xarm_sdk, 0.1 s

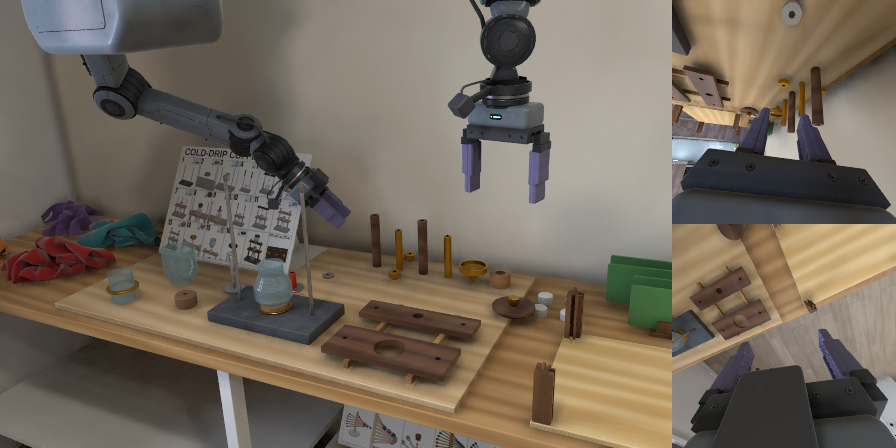R 303 -461 346, 0 0 -100, 0 -100 0, 94. L 468 42 161, 38 -58 -72, 87 48 8, 40. Base. Camera -488 -912 611, 66 67 -33, 70 -72 -7
right.set_servo_cartesian([303.0, -460.9, 346.3, -180.0, 0.0, 0.0])
right.set_gripper_position(850)
left.set_servo_cartesian([467.8, 42.1, 161.2, 173.8, 44.0, 114.5])
left.set_gripper_position(360)
base.move(0.0, 0.0, 0.0)

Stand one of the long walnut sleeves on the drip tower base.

right.set_servo_cartesian([302.9, -461.2, 346.3, -180.0, 0.0, 0.0])
left.set_servo_cartesian([493.4, 44.9, 160.4, 175.6, 48.9, 133.3])
base.move(-0.1, 0.1, 0.0)
